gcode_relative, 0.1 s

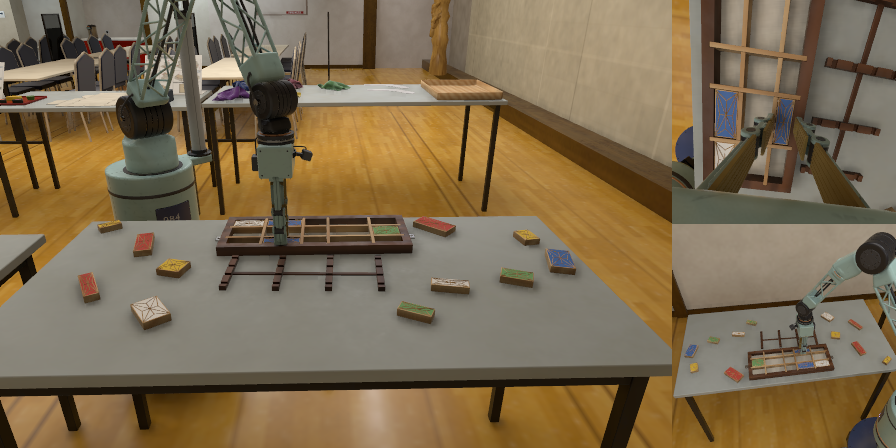R 708 14 51, 1 0 -100, 72 -69 1, 40. Base. Camera 1622 -699 585, -65 65 -41, 71 71 0

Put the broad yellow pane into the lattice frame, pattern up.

G91 G1 X0.0 Y0.0 Z2.6 A0.0 B0.0 C0.0 S46.3
